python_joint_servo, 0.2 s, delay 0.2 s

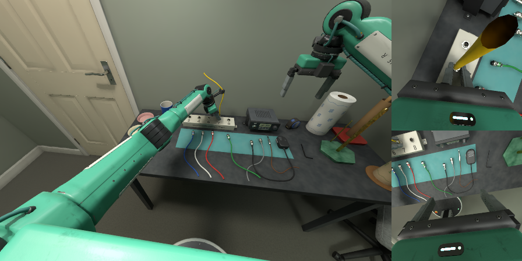R joints 96 46 -69 88 -86 115 -136, 621 -308 349, 0 0 -100, 0 -100 0, 110. L joints 71 -6 -45 28 64 -73 -55, 822 -48 60, 12 -49 -86, -97 -24 0, 17. Torso joints 562. Camera 138 9 596, 71 9 -70, 12 -99 0
right.servo_j([1.678, 0.795, -1.203, 1.530, -1.510, 2.015, -2.379])
right.gripper.move(0.110)
left.servo_j([1.239, -0.099, -0.780, 0.482, 1.125, -1.280, -0.957])
left.gripper.move(0.017)
torso.move(0.562)

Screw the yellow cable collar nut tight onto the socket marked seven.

left.servo_j([1.187, -0.058, -0.804, 0.634, 1.053, -1.247, -0.717])
left.gripper.move(0.032)
